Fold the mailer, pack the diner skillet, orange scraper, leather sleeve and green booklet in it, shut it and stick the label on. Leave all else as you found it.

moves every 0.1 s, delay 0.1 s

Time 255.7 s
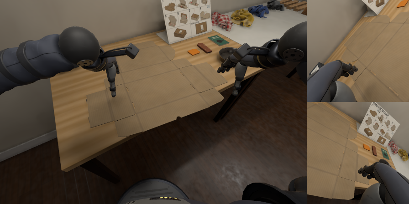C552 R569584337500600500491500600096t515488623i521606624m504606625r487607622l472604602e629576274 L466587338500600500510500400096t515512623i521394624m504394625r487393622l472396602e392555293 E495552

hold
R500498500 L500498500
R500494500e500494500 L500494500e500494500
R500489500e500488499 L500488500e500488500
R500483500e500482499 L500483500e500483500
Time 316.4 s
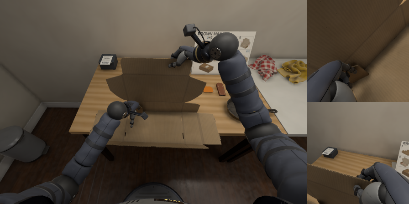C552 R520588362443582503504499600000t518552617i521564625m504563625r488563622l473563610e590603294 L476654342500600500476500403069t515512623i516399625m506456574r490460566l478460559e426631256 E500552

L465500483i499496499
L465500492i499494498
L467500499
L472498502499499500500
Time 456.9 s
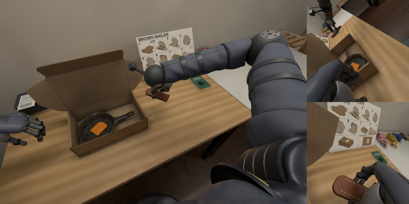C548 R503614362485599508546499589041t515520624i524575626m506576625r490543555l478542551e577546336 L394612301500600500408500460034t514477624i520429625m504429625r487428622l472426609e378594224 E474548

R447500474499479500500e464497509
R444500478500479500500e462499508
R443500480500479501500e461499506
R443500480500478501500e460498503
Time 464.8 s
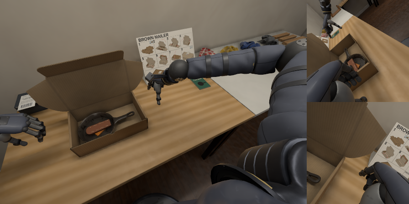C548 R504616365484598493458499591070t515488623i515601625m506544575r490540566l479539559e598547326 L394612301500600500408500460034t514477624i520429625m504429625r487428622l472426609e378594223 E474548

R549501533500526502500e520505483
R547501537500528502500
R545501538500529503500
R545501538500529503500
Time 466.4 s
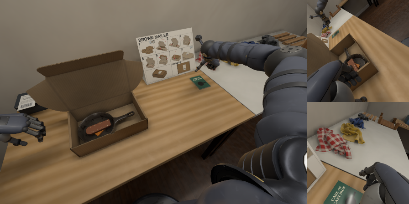C548 R583621428486594530592500540070t515488623i515601625m506544575r490540566l479539559e592553330 L394612301500600500408500460034t514477624i520429625m504429625r487428622l472426609e378594223 E474548

R500524501
hold
hold
hold
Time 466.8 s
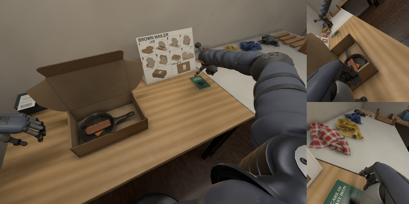C548 R584631430487594532593500536070t515488623i515601625m506544575r490540566l479539559e588558332 L394612301500600500408500460034t514477624i520429625m504429625r487428622l472426609e378594223 E474548

hold
hold
hold
hold
hold
R500500500
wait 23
R500518500
R500535500
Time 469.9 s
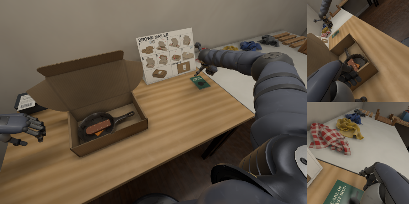C548 R584631430487594532593500536070t515488623i515601625m506544575r490540566l479539559e587560333 L394612301500600500408500460034t514477624i520429625m504429625r487428622l472426609e378594223 E474548

R499538501
R499531501
R500524500e488512503
R500518499
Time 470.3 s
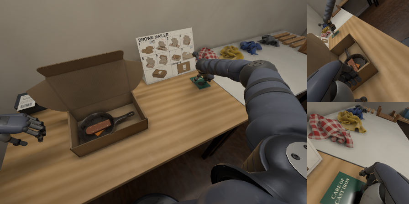C548 R583645430487594531593500536070t515488623i515601625m506544575r490540566l479539559e583566334 L394612301500600500408500460034t514477624i520429625m504429625r487428622l472426609e378594223 E474548

R500510499
R500504500
R500503500i499505498
Rt500508501i499497500
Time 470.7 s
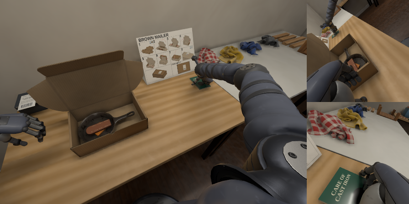C548 R584650430488594532593500536070t515488623i516602625m506544575r490540566l479539559e580569335 L394612301500600500408500460034t514477624i520429625m504429625r487428622l472426609e378594224 E474548

Rt500509501i499495500
Rt500510501
Rt500510501
Rt499505501i500503499
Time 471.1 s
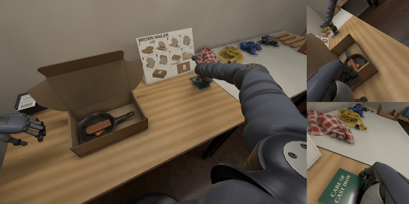C548 R584649430487594532593500536062t516494624i515597626m506544575r490540566l479539559e581569335 L394612301500600500408500460034t514477624i520429625m504429625r487428622l472426609e378594224 E474548

Rt499510502i500496501m501500498r500500499l500500499
Rt499516502i500489502m501500497r500500497l500500497
Rt499521502i500485502m500500497
Rt499521502m500500497r500500497
Rm500500497r500500497l501501498
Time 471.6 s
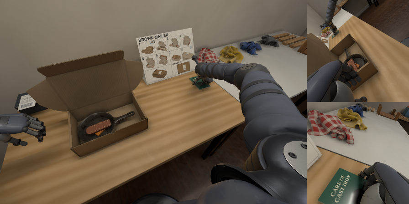C548 R584649430487594532593500536060t516494624i515596627m506544572r490540564l479539557e581569335 L394612301500600500408500460034t514477624i520429625m504429625r487428622l472426609e378594224 E474548

Rm500500497r500500497l501501498
Rm500500497r500500497l500501498
hold
Rm500500497r500501497l500500498
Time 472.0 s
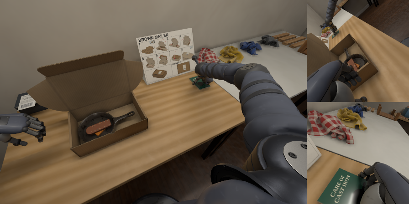C548 R584649430488594532593500536060t516494624i515595627m506544567r490540560l479541554e581569335 L394612301500600500408500460034t514477624i520429625m504429625r487428622l472426609e378594224 E474548

hold
Rm500500497l500501498
R499503500
R499494500m500501498r499501499l500501498
R499482500
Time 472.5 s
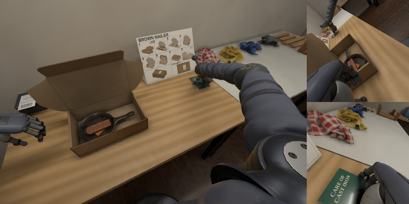C548 R584649430488594532593500536060t516495624i515595627m506544564r490541557l478542552e581569335 L394612301500600500408500460034t514477624i520429625m504429625r487428622l472426609e378594224 E474548

R500465500
R501453499t501521502r500501499
R500449499e515472495
R500454500
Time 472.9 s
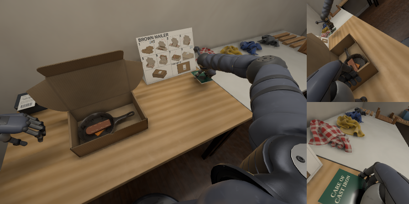C548 R584633430488594532593500536061t515495624i515595627m506545563r490542556l478542551e586561333 L394612301500600500408500460034t514477624i520429625m504429625r487428622l472426609e378594224 E474548

R500472500
hold
hold
hold
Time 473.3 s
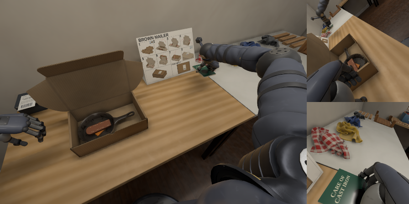C548 R584624430488594531593500536061t515495624i515595627m506545563r490542556l478542551e590555331 L394612301500600500408500460034t514477624i520429625m504429625r487428622l472426609e378594223 E474548

R500499500
R500495500e500496500 L500496500e500496501
R500487500e500488500 L500488500e500488501
R500480500e500481500 L500480500e500481501
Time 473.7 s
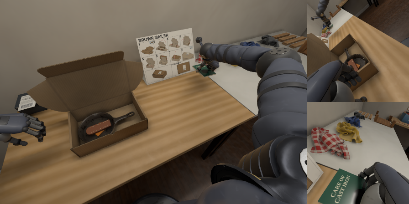C548 R584623430488594532593500536061t515495624i515595627m506545563r490542556l478542551e590556331 L394612301500600500408500460034t514477624i520429625m504429625r487428622l472426609e378595223 E474548

R500475499e501478499 L500475499e499477501
R500474499e501478499 L500474499e499477501
R500477500e501479500 L500477499e500479501
R500480500e500479500 L500480500e500480500
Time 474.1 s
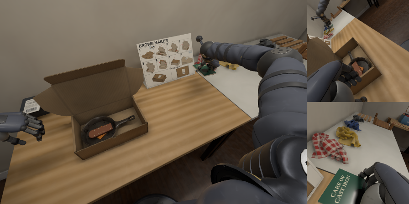C548 R584622430488594532593500536061t515495624i515595627m506545563r490542556l478542551e590555331 L394610301500600500408500460034t514477624i520429625m504429625r487428622l472426609e377594224 E474548

R500480500e500480500 L500481500e500480500
R500480500e500480500 L500480500e500480500
R500484499t502521502r500501500e499481500 L500483499e501481499
R500490500e499486501 L500491499e501486498
